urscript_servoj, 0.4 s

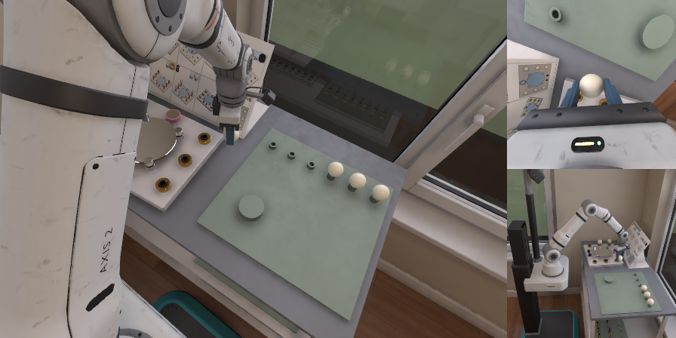R joints -19 38 98 0 44 -102, 593 180 133, 1 0 -100, -86 -52 -1, 44. Torso joints 480. Base. Camera 205 -106 671, 50 26 -82, 56 -82 8
servoj([-0.3265, 0.6568, 1.7069, -0.0043, 0.7713, -1.7859])
rq_move(154)
set_torso([0.480])
set_base([0.000, 0.000, 0.0000])

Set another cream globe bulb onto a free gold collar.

servoj([-0.5000, 0.6271, 1.7649, -0.0077, 0.7394, -1.9100])
rq_move(176)
set_base([0.000, 0.000, -0.0001])
